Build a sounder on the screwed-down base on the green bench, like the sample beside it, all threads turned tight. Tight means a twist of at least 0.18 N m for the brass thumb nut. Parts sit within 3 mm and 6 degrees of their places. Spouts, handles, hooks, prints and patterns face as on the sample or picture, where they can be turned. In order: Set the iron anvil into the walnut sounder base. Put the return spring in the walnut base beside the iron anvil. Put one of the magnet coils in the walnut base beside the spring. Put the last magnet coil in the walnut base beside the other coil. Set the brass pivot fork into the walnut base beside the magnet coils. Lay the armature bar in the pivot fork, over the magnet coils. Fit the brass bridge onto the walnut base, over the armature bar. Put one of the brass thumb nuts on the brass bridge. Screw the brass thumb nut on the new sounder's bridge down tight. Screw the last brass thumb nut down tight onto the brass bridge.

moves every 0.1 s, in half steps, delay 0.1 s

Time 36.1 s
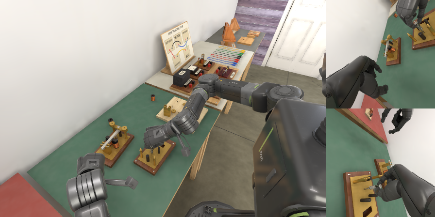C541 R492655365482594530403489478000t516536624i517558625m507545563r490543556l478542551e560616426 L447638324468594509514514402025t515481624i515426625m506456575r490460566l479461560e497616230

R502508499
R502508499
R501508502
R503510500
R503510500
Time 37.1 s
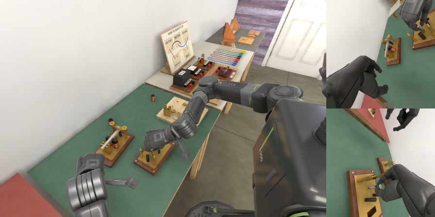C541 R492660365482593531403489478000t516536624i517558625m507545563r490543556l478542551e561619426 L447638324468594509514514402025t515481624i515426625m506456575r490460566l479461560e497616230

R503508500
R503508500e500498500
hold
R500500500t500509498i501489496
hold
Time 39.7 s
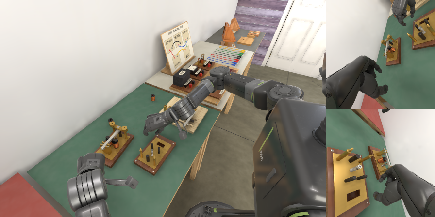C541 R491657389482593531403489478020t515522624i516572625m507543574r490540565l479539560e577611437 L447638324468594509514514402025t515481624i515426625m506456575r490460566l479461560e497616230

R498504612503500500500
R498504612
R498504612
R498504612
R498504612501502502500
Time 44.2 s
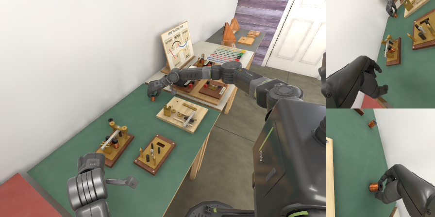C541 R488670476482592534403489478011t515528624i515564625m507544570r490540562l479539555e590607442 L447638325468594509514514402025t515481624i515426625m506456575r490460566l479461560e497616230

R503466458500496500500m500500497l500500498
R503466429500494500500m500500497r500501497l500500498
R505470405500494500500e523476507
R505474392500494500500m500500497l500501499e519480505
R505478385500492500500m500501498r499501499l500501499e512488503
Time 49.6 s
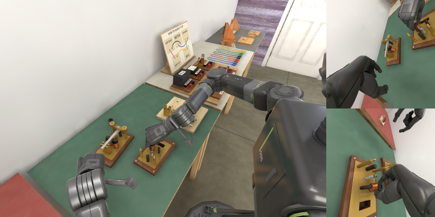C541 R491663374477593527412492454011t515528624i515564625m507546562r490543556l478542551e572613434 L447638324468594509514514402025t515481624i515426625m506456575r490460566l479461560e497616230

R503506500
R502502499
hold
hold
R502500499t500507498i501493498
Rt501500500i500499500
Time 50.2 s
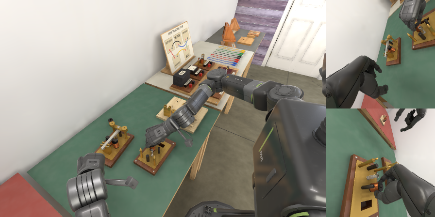C541 R491664374477593527412491454011t515528624i515564625m507546562r490543556l478542551e572614434 L447638324468594509514514402025t515481624i515426625m506456575r490460566l479461560e497616230

Rt500499500i500501500
Rt500499500i500502500
Rt500498500i500502500
Rt500497500i500503500
Rt500496500i500505500m500499504r500498504l500499503
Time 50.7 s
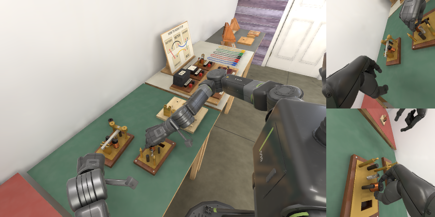C541 R491665374477593527412492454016t514525624i515567626m507546562r490543556l478542551e572614434 L447638324468594509514514402025t515481624i515426625m506456575r490460566l479461560e497616230

Rt500498500m500499506
Rr500498507l501498506
Rm499500506l500499503
R503486500m499500505r500500503
R503468500m500500502r500500502l500500502
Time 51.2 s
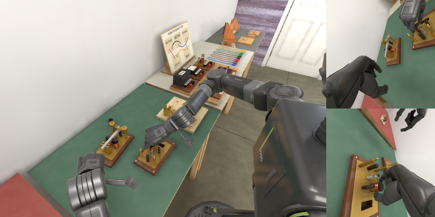C541 R491665374477593527412492454020t514523624i515571626m506544570r490541563l478540556e572614434 L447638324468594509514514402025t515481624i515426625m506456575r490460566l479461560e497616230

R495444504m500500502r500500502
R484420512500502500500m500500502r500500502
R465414527500504500500t501498500i500502500r500500502l501500502
R443430544500508500500
R426452555501510502500m500500501
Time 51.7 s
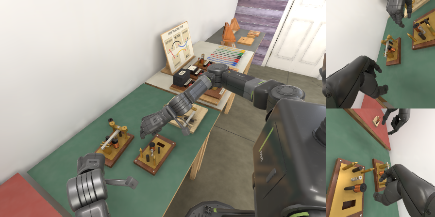C541 R484647379477593528410492456022t515521624i515573626m506544573r490541566l479539559e570605435 L447638324468594509514514402025t515481624i515426625m506456575r490460566l479461560e497616230

R418474561501510502500t500499500e474480490
R415490566501510502500e471486485
R413498567501512502500e468494482
R415502566501512502500e460500475
R415504566501512504500e458502472
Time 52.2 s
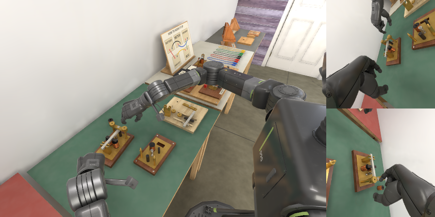C541 R462644396480593531407492465023t515520624i515573626m506544574r490541566l479539559e561602431 L447638324468594509514514402025t515481624i515426625m506456575r490460566l479461560e498616230

R415508566501510504500e454502467
R415512566502510503500
R418522564502510503500
R422534560502510503500
R435550550501510502500
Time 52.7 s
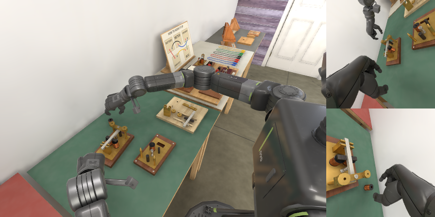C541 R441648412481593533404490473023t515520624i515573626m506544574r490541566l479539559e551602423 L447638324468594509514514402025t515481624i515426625m506456575r490460566l479461560e497616230

R451562535
R472564522501504502500
R489556511
R498538504
hold
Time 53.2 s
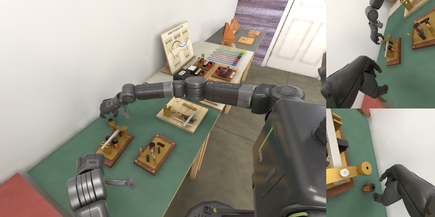C541 R432663419483592534403490478023t515520624i515573626m506544574r490541566l479539559e541610409 L447638324468594509514514402025t515481624i515426625m506456575r490460566l479461560e498616229

R502502499
hold
hold
R503510500
R504522502t500503500i500496500
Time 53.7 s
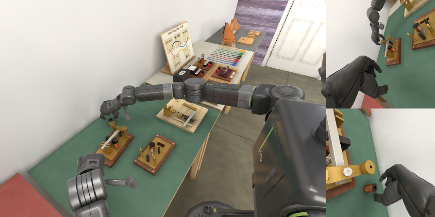C541 R432664419482592534403490478023t515520624i515573626m506544574r490541566l479539559e540610408 L447638324468594509514514402025t515481624i515426625m506456575r490460566l479461560e498616229

R506528501t500505500i500494500
R503524498t500505500i500494500
R502514499t500504500i500494500
Rt500504500i500494500
Rt500499500i500494500
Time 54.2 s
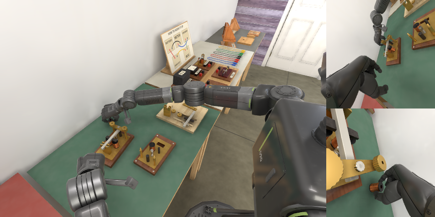C541 R432670419482592534403490478015t515525624i515567626m506544574r490541566l479539559e540613406 L447638324468594509514514402025t515481624i515426625m506456575r490460566l479461560e498616230

Rt500503499i500495498
Rt500509498i501491497m500500498r500500498l500500498
Rt501516496i502488496m500500497r500500497
Rt501516496i502488496l501500497
R504496499t501516496i502487496m500500497r500500497
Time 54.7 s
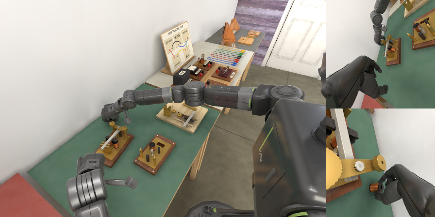C541 R432670420482592534403490478012t515527624i515564625m506544572r490541564l479540557e540613406 L447638324468594509514514402025t515481624i515426625m506456575r490460566l479461560e498616230

Rt501514496i502486496m500500497r500500497l501500498
Rm500500497r500500497l500500498
R503492500
R503482500m500500497r500500497l500500498
R502462499
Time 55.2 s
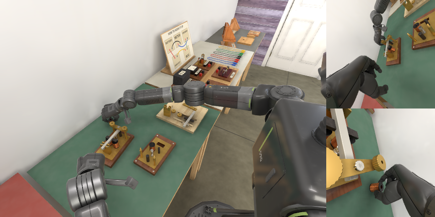C541 R432669420482592534403490478011t516527624i515564625m507544568r490540560l479540554e540612407 L447638324468594509514514402025t515481624i515426625m506456575r490460566l479461560e498616229

R503442498m500500497r500501497l500501498e505470516
R506420495e507460525
R511400494m500500497l500501499e509454528
R520394487500494500500r499501499l500501499e517454535
R536396477500490500500e530458545
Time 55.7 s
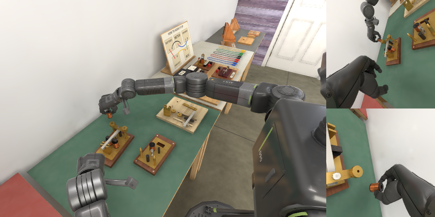C541 R433651419482592534403490477011t516527624i515564625m507544564r490541557l479541552e542605412 L447638324468594509514514402025t515481624i515426625m506456575r490460566l479461560e498616229

R553418464500484500500e543470553
R571440451500478500500t500513497m500501499r500501499e554482557
R583468441499474498500e563494555
R590492436499472498500e561504549
R591508435499470498500e557512542
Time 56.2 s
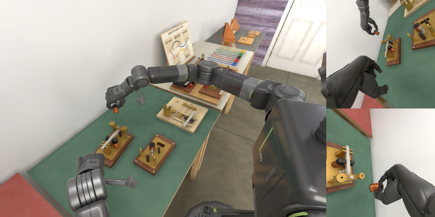C541 R451635405475592530410489458012t516527624i515564625m507545562r490542556l478541551e557598429 L447638324468594509514514402025t515481624i515426625m506456575r490460566l479461560e498616229

R589516436499470498500e555512536
R588516434499470498500e552508531
R590516433499470498500
R590518433499470498500
R588516434499470498500
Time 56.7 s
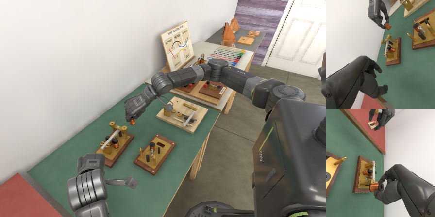C541 R471639390469592524422490438012t516527624i515564625m507545562r490542556l478541551e569600436 L447638324468594509514514402025t515481624i515426625m506456575r490460566l479461560e498616230

R588518434499470498500
R588520434499470498500
R586528438499472498500e534506512
R579534442499474498500
R563540454499480498500
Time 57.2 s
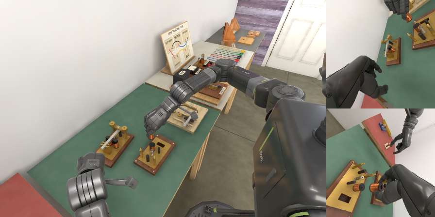C541 R493645374464592515441490420012t516527624i515564625m507545562r490542556l478541551e579603440 L447638324468594509514514402025t515481624i515426625m506456575r490460566l479461560e497616230

R538542473500488500500
R514530489
R505514496
hold
hold
